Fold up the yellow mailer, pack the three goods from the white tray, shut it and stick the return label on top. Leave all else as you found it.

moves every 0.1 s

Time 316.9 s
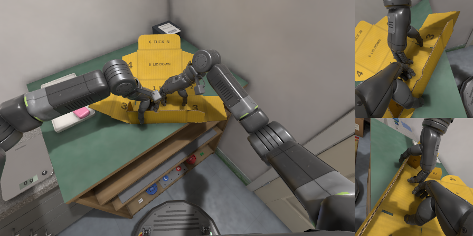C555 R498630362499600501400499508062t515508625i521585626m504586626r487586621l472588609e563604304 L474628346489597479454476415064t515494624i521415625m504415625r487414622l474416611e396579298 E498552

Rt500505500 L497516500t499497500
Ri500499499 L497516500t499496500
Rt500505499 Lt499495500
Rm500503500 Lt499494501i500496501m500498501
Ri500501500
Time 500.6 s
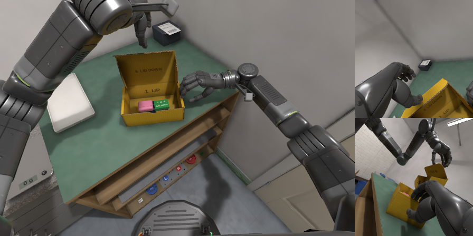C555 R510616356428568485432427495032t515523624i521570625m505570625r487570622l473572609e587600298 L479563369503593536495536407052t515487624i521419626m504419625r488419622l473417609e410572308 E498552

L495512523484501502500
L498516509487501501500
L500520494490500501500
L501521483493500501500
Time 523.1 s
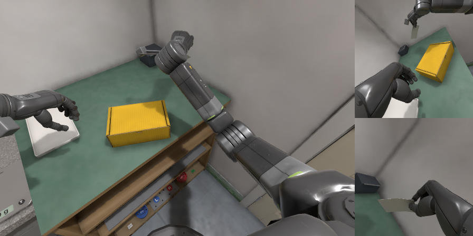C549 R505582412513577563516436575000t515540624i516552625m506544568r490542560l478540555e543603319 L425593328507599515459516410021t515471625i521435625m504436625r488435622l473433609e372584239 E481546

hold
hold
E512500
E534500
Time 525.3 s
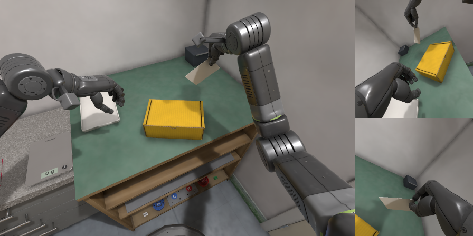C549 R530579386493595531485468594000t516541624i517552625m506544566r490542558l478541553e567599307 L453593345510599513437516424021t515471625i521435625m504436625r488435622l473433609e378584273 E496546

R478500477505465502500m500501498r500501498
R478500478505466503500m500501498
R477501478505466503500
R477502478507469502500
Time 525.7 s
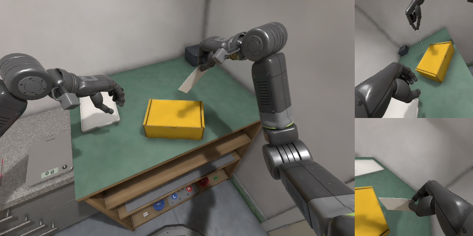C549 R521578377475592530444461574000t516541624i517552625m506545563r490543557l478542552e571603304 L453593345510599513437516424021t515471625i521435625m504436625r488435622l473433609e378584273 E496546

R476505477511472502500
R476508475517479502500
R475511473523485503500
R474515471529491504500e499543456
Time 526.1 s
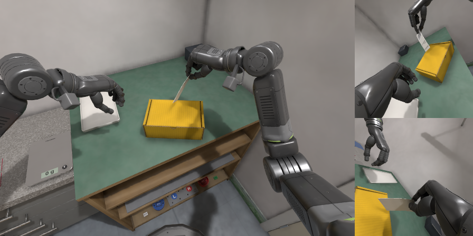C549 R511581367463583540427447542000t516541624i517552625m506545563r490543557l478542552e572611297 L453593345510599513437516424021t515471625i521435625m504436625r488435622l473433609e378584273 E496546

R473517471532495505500t501506498
R473518471533497506500t501507497
R475517473531497506500l500500499
R484511483520498504500
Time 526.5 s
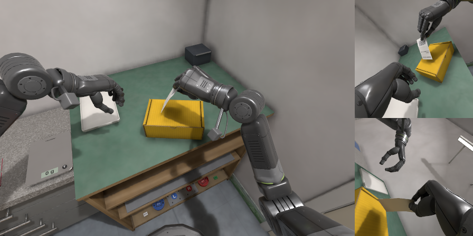C549 R501586357454555570430429509000t516541624i517552625m506545563r490543557l478542551e570627276 L453593345510599513437516424021t515471625i521435625m504436625r488435622l473433609e378584273 E496546

R493505493509500501500t501507498
R498500500502500500500
R498501500t501505499i500496499m500500501l501500501
Rt501503499i500498499m500499502r500499501l501499502
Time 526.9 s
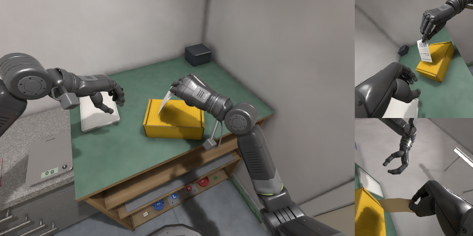C549 R499587356453549574431428504000t516541624i516552625m506545563r490543556l478542551e570629272 L453593345510599513437516424021t515471625i521435625m504436625r488435622l473433609e378584273 E496546

Rm500499503r500499502
Rm500499503r500499503l500499502
R497502499m500500503l500500502
R496502499
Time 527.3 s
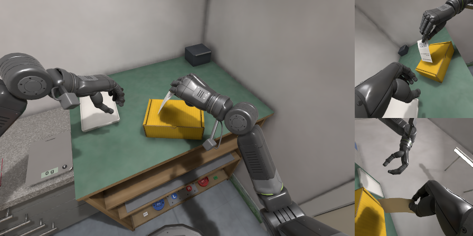C549 R499587356453549574431428504000t516541624i516553625m506544567r490542559l478540554e570629272 L453593345510599513437516424021t515471625i521435625m504436625r488435622l473433609e378584273 E496546

hold
hold
hold
L511503505499510501500t500498500i500501500r500502500l500503500
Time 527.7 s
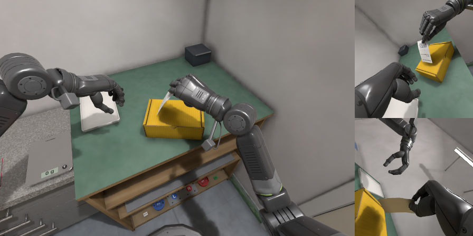C549 R498588356453549573431428504000t516541624i516553625m506544568r490542560l478541554e570629272 L453593345510599513437516424021t515471625i521435625m504436625r488435622l473433609e378584273 E496546

R499502500 L524506510497520502500t501492498i500504499m500501500
R499510500 L532508514496525503500t500498500i500503500m500502500
R501519500e510503486 L532508514496526503500t500494498i500503499
R506522499500500501500 L531507513496526502500t501488496i500506498m500503499
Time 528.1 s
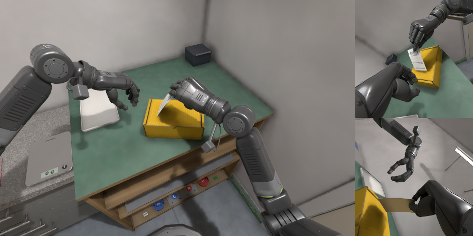C549 R499591356453549573431428504000t516541624i516553625m506544568r490542560l478541554e570630269 L464595350509599505416510446014t515467624i521438625m504437625r488437622l473435609e388585285 E496546

R512520499500500502500 L531507512496526502500t500502500i500499500m500501500
R516518498500500503500 L532507513497526502500t499506502i500498501
R517518498500500503500 L532507513497525503500
R515519498 L531508513497524503500
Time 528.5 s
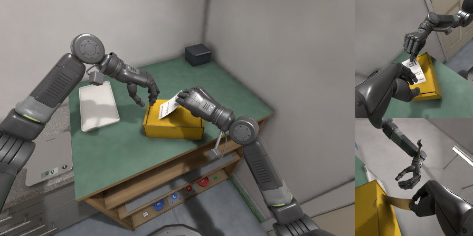C549 R505599355451547573433426504000t516541624i516553625m506544568r490542560l478541554e578630263 L477598355506600496402505479014t515467624i521438625m504438625r488437622l473435609e404583299 E496546

R512519498501500502500 L529509511497523502500
R509518498501500502500 L526512508497517502500
R507517499500500502500 L522515504499511501500
R504515499 L519518501
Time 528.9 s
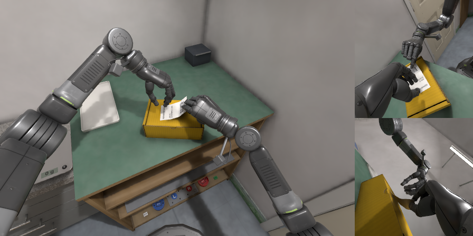C549 R509606355450545574436424503000t516541624i516553625m506544568r490542560l478541554e583629258 L488603358501600491400502504015t515468624i521438625m504438625r488437622l473435609e419579306 E496546

R502513499 L515520499
R500508498 L509519498500500500500
L502518499
L500515499
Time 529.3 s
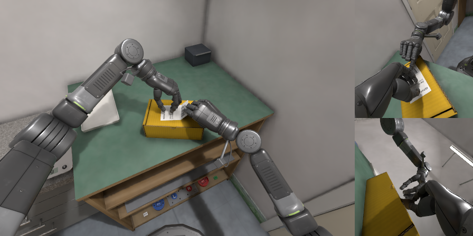C549 R510610355450545574436423503000t516541624i516553625m506544568r490542560l478541554e584630256 L492610358501600491400502506015t515468624i521438625m504438625r488437622l473435609e423583306 E496546

L499514499
L499511499
L498510499
Lm500498502
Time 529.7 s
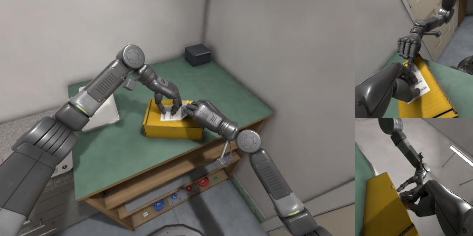C549 R510610355450545574436423503000t516540624i516553625m506544568r490542560l478541554e584630257 L493613359502600492400503506015t515468624i521438625m504439624r488437622l473435609e423584306 E496546

Rt500504499i501495499r500499500
Ri501495498
Rt500503499i501496499
Ri500497499 Lm500497503
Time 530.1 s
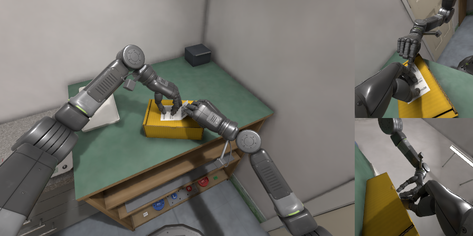C549 R510610355450545574436423503000t516540624i517552625m506544568r490541560l478541554e584630257 L493613359502600492400502506015t515469624i521438625m504439624r488437622l473435609e423584306 E496546

R499499500t500502500i500499500 Lt501500500
R500497500t500501500i500499500 Lm500496503
R501495500t500499500i500501500
R502494500t499498500i500502500 L497510499m500495503
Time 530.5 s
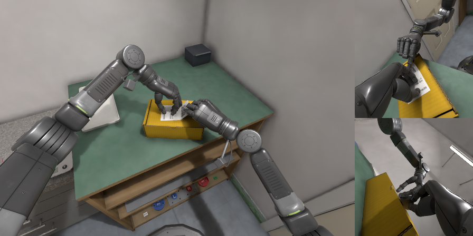C549 R511610355450546573436423504000t517539625i517552626m506544568r490541560l478541554e584630257 L493613359502600492400503506015t515469624i521438625m504440624r488437622l473435609e423584306 E496546

R502495499t499498499i500503500
R502496499t498499499i500504500 Lm500495504
Rt497496499i499507500m500499503r500500502l500500502 Lm499494504
Rt496497499m500500502r500499503
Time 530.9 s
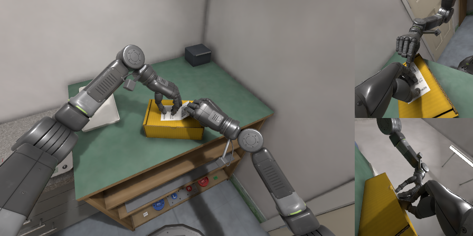C549 R511609355450546573436423503003t518532625i516557625m506544568r490541560l478541555e585629257 L493613359502600492400503506015t515469624i521438625m504440624r488437622l473435609e423585306 E496546

Rt495497499i499505500m500500502r500498503 Lm499493504
R501498499t495499498m500500502r500499503l500500502 Lt500499500
R506498498t494500498m500500502 Lm500492504
R513497495t494501499m500500502r500500502 Lm500492505
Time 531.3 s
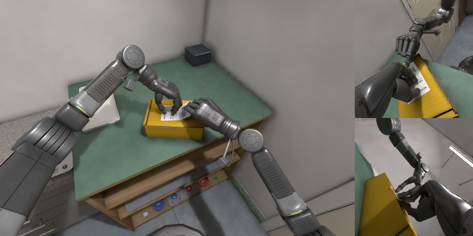C549 R512609355450546573436423503009t517529624i516561625m507544571r490540564l478541557e585629257 L493613359503600492400503506015t515469624i521438625m504439624r488437622l473435609e423585306 E496546

R518496493t495502499m500500502r500501502l501498502
R522494491t494503499
R529491488t497503500m500500502 Lt500501500m499500502
R530490486t502502501 L495511500m499501502
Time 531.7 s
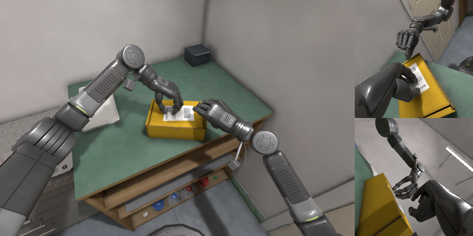C549 R521606351450545574436423503007t512531623i516562625m507544574r490540566l479539559e591627252 L494613359503600493400504506017t515468624i521438625m504433627r488437622l473435609e423585306 E496546

R529483483t503501501 L496506500
R526475480500500500500 L499500500m499502501
R521466477 L507498500
R517463475 L515496499m500503499
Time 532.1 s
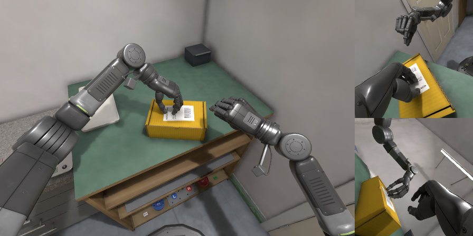C549 R532599344450545574436423503006t514532624i516562625m507544574r490540566l479539559e602622245 L494612358502600492400503506017t515469624i521438625m503434628r488437622l473435609e424584306 E496546

R509474482 L522496498m500502499
L523499498m501502498
L517504498
R497500501 L508508499
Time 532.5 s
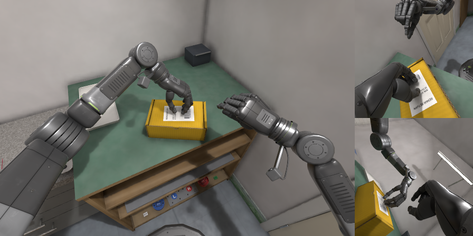C549 R536590338450545574436423503006t514532624i516562625m507544574r490540566l479539559e606618242 L503611358501600491400502506016t515469624i521438625m504438626r488437622l473435609e430583308 E496546

L503511499
L501510498
L499503497
L496498496t500499500
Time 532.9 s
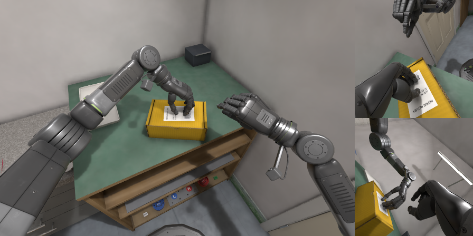C549 R536590338450545574436423503006t514532624i516562625m507544574r490540566l479539559e606618243 L504613358501600492400502505016t514469624i521438625m504439625r488437622l473435609e431584308 E496546

L493493494t501499500e497495502
L489490493
L482493490
L479498488
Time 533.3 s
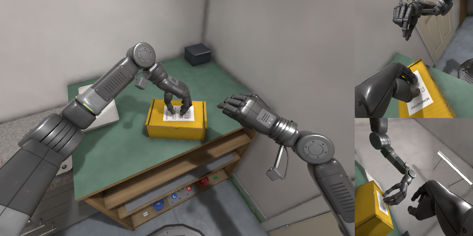C549 R536590338450545574436423503006t514532624i516562625m507544574r490540566l479539559e606618242 L500610355501600491400502505015t515468624i521438625m504438625r488437622l473435609e425583307 E496546

L483504490
L491507495
L497510498
L498511500
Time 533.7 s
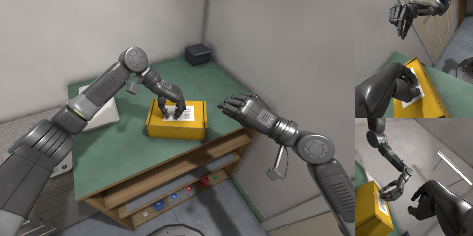C549 R536590338450545574436423503006t514532624i516562625m507544574r490540566l479539559e607618242 L496612352502600491400502505015t515468624i521438625m504438625r488437622l473435609e421586305 E496546

L498511500
L497509500
L497503499
L496494499
